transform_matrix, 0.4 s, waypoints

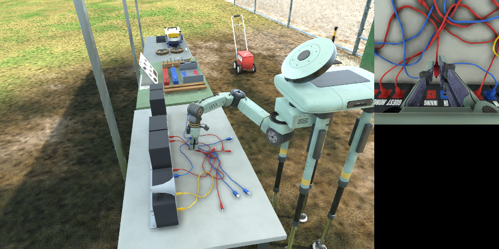R 701 -103 902, 11 1 -99, -2 100 0, 12. Base. Camera 820 1087 1808, -7 -85 -53, -99 12 -7
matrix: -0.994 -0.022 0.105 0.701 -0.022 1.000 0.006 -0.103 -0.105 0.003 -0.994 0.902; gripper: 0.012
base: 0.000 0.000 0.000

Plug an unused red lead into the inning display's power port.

matrix: -0.983 -0.023 0.180 0.757 -0.022 1.000 0.007 -0.118 -0.180 0.003 -0.984 0.898; gripper: 0.000
